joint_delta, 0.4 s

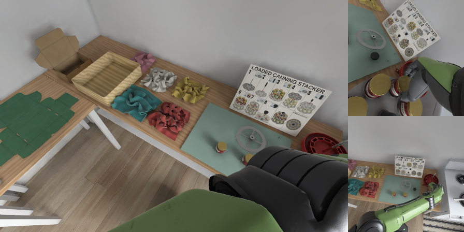R joints -51 58 28 39 78, -17 -733 174, -13 -5 -99, 87 -49 -9, 43, tips 15 17 124, 24 75 126, 6 75 126, -10 43 56. Torso joints 941. Base. Head -25 57. Camera 113 -31 883, 49 -23 -84, -42 -91 0

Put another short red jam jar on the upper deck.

R497494539408577485t501517497i499491499m500491498r500499501 B500500500
